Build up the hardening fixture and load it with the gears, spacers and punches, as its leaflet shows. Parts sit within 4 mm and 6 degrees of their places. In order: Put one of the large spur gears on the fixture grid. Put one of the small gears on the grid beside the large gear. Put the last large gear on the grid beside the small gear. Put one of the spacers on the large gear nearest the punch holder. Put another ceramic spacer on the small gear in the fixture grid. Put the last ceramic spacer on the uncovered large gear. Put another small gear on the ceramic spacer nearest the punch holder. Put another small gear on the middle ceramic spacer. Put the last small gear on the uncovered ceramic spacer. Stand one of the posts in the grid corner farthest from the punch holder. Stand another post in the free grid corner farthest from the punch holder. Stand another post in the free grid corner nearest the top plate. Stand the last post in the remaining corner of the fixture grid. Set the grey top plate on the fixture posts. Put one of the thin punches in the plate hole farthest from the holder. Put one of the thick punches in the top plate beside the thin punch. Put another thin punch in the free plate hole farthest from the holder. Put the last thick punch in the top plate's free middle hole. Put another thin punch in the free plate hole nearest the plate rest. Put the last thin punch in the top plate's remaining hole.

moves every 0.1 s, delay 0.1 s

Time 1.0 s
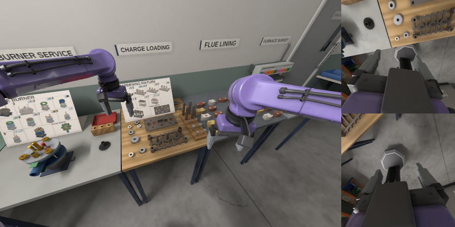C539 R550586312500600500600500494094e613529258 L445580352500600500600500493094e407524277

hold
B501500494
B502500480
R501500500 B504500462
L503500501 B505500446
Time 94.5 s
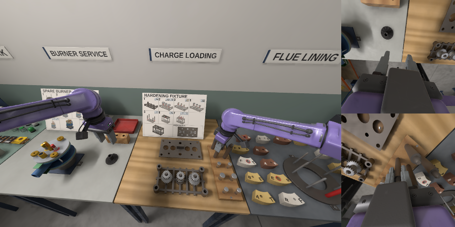C539 R566628340500600500575500567019e615550276 L431604333500600500598500481047e384538264

R486465493
R470468485e491483499
R456472478e486482503
R445478473e480480507
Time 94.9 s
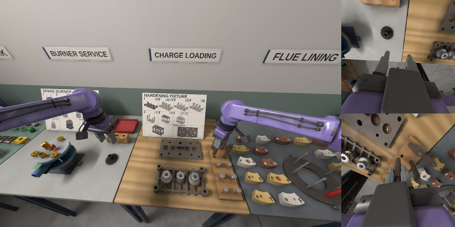C539 R559617336500600500575500566019e614545275 L431604333500600500598500481047e384538265

R441483471e475479509
R439489469e470479511
R439492469e467481512
R438495469e463482513
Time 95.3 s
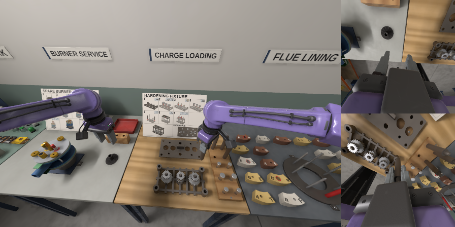C539 R538612326501600500575499566019e606537277 L431604333500600500598500481047e384538265

R438497469e459483513
R437498469e456485513
R437500469e453487512
R438503469e450490511
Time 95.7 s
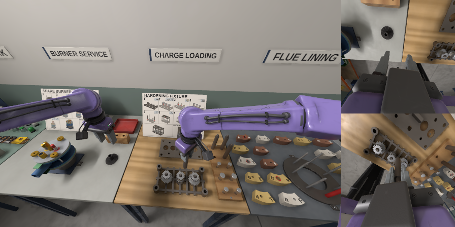C539 R516611315501600500575499566019e591531282 L431604333500600500598500481047e384538265

R439505470e448493510
R441508471e448496508
R445510473e450499506
R458512479e460502504
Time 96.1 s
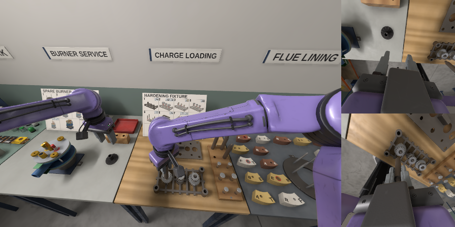C539 R495613304501600500575499566019e573528286 L431604333500600500598500481047e384538265

R472511486e473504503
R487508494
R495504498
R499501500
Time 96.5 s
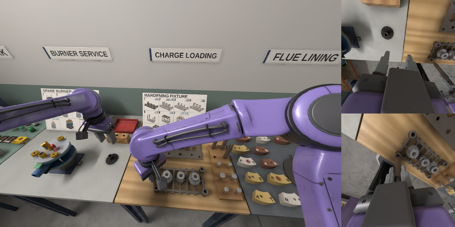C539 R485617300500600500575500567019e562528287 L432604333500600500598500481047e384538265

hold
hold
R500510501
R501521502
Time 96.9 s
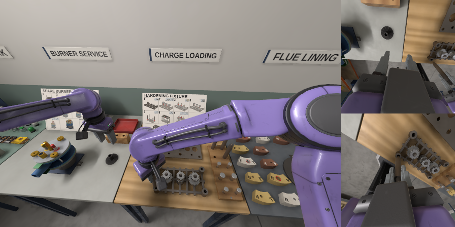C539 R485617300500600500575500567019e561529287 L431604333500600500598500481047e384538265

R502526501
R501522501
R500515500
R500510500
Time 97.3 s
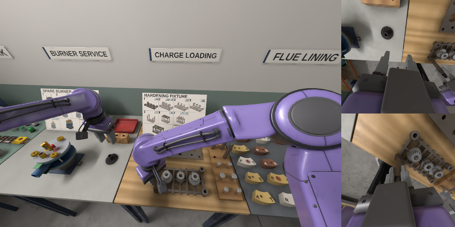C539 R485626300500600500575500567019e559531289 L431604333500600500598500481047e384538264

Re500504503
hold
hold
hold
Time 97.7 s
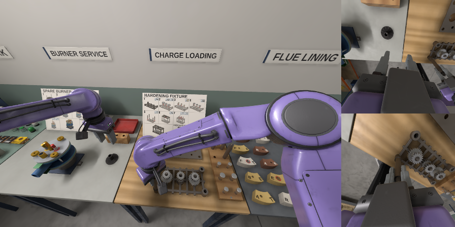C539 R485628300500600500575500567019e558533290 L431604333500600500598500481047e384538265

R500500499500500500510
R500500499500500500509
hold
hold
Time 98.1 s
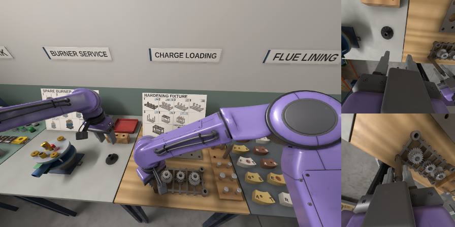C539 R485628300500600500575500567028e558533290 L431604333500600500598500481047e384538265

R501494500
R500484500
R500472500
R500465500e508488491
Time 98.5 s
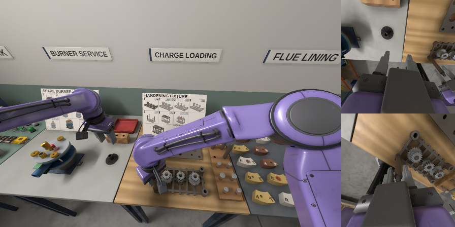C539 R485625300500600500575500567028e559532289 L431604333500600500598500481047e384538265

R502465501e510489492
R503470502e510491493
R512476508e515493495
R525481517500501500500e526496496
